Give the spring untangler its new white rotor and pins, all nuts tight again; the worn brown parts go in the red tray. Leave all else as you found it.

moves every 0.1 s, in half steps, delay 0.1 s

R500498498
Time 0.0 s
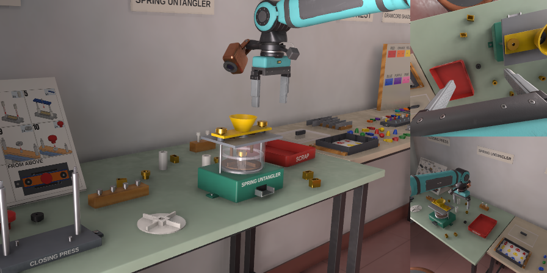C514 R546557570500600500427500431110

R500480498
R500452498
R500438485500504500500
R497446464500510500500
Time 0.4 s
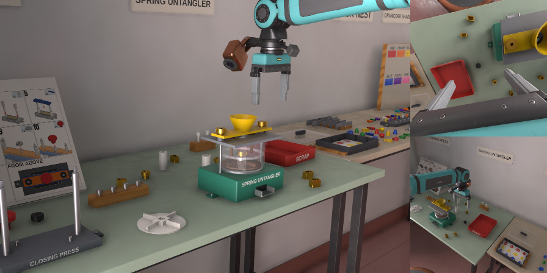C514 R546554570500600500427500431110

R494464436500520500500
R491482413500532500460
R490490396500540500460
R488494387500544500460
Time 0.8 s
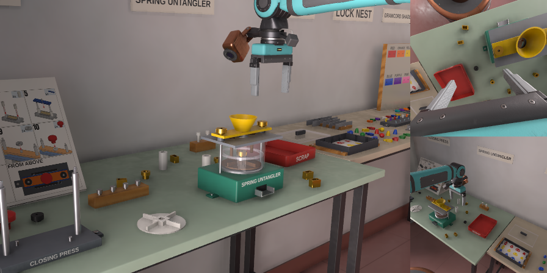C514 R545549563500600500422500437106

R488498394500540500460
R490498409500532500468
R494498434
hold
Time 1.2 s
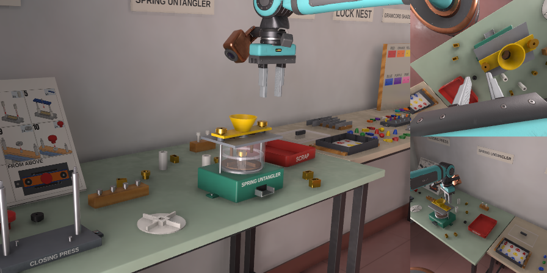C514 R543548546500600500410501456034

R499498481500504502500
hold
hold
hold
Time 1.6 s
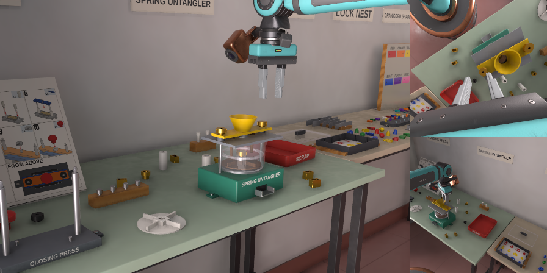C514 R542548542500600500409500459034

hold
hold
hold
R502496499
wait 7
R496498501500526500500
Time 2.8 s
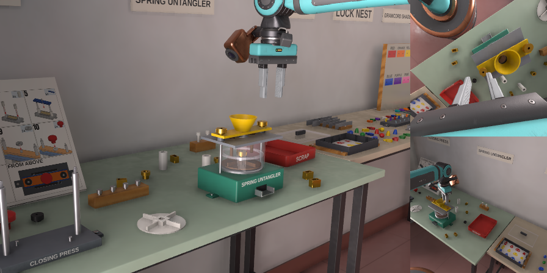C514 R542548542500600500409500459034

R490498506500554500500
R483498508500590500500
R481500512500614500500
R483504510500632500500
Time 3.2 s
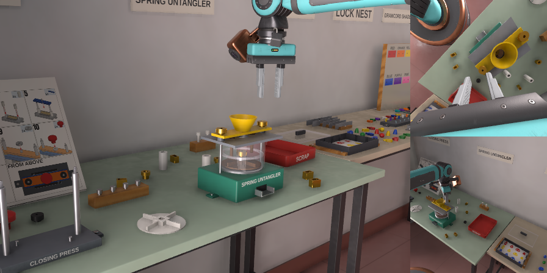C514 R541548543500600500401500486034

R488510507500642500500
R493514504500648500500
R496518501500650500500
R498520500500650500500
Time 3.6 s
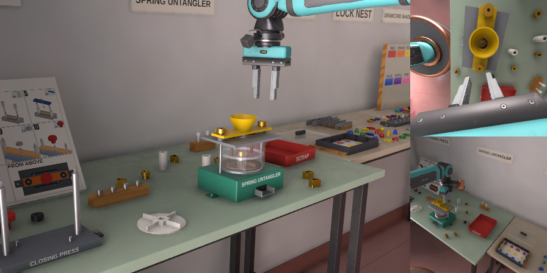C514 R539550545500600500416500555034

R500522500500650498500
R500522498500648498500
R500524498500648498500
R500526498500640500500
